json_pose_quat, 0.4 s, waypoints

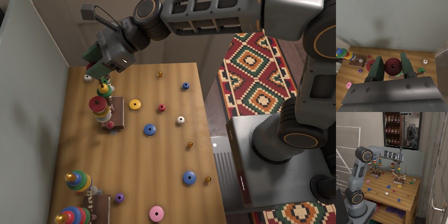R 609 -160 290, 83 22 -52, 26 -97 -1, 41. Base. Camera 478 187 716, -9 -43 -90, -99 9 6
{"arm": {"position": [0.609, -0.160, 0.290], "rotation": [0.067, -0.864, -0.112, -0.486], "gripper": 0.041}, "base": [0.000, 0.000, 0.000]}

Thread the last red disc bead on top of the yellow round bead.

{"arm": {"position": [0.609, -0.159, 0.244], "gripper": 0.031}}
